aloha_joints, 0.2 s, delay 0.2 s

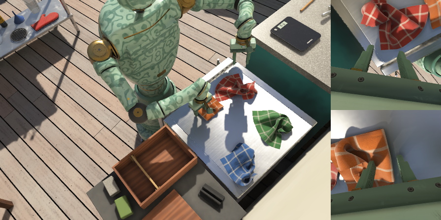R joints 75 10 -80 90 105 -117 116, 454 9 21, 0 1 -100, 0 -100 -1, 46. L joints 60 63 -40 124 124 -126 52, 434 294 151, 17 -9 -98, -69 -72 -5, 50. Torso joints 306. Base. Camera 901 -427 1177, -43 23 -87, 63 77 -10
[1.054, 1.095, -0.703, 2.165, 2.163, -2.199, 0.908, 0.46, 1.300, 0.171, -1.388, 1.569, 1.840, -2.044, 2.021, 0.41, 0.306, 0.000, 0.000, 0.000]

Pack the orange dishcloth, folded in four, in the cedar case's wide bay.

[1.054, 1.095, -0.703, 2.165, 2.164, -2.199, 0.908, 0.46, 1.292, 0.170, -1.389, 1.564, 1.827, -2.036, 2.013, 0.41, 0.306, 0.000, 0.000, 0.000]
